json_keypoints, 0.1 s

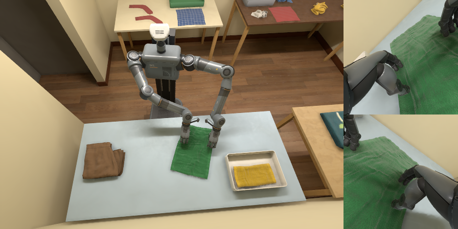R 559 244 34, 2 4 -100, 99 -11 2, 59, tips 17 9 124, 27 84 125, 6 85 125, -16 85 121. L 575 436 37, 2 -4 -100, -99 10 -2, 58, tips 17 -9 124, 27 -84 125, 6 -84 124, -16 -84 121. Base. Camera 1033 169 1329, -47 -4 -88, -9 100 0
{"right": {"points": [555.7, 240.1, 154.1, 519.5, 248.6, 33.4, 597.8, 240.0, 35.0], "thumb": [16.9, 9.1, 123.7], "index": [26.9, 83.8, 124.9], "middle": [5.6, 84.8, 124.9], "ring": [-16.0, 84.5, 121.0]}, "left": {"points": [572.8, 440.7, 157.0, 535.9, 439.5, 36.3, 613.7, 431.7, 37.9], "thumb": [16.6, -9.3, 123.7], "index": [26.9, -84.2, 125.0], "middle": [5.6, -83.7, 124.4], "ring": [-15.9, -84.3, 121.2]}, "base": [0.0, 0.0, 0.000]}

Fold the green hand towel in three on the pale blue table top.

{"right": {"points": [555.6, 239.7, 153.2, 519.5, 248.2, 32.4, 597.7, 239.8, 34.1], "thumb": [17.0, 9.0, 123.8], "index": [27.0, 83.4, 124.9], "middle": [5.6, 85.2, 124.9], "ring": [-16.0, 84.3, 121.0]}, "left": {"points": [572.8, 439.9, 155.3, 536.1, 439.0, 34.5, 614.1, 431.3, 36.4], "thumb": [16.8, -9.6, 123.7], "index": [26.7, -83.8, 125.0], "middle": [5.6, -83.3, 124.4], "ring": [-15.8, -84.2, 121.2]}, "base": [0.1, 0.0, 0.000]}
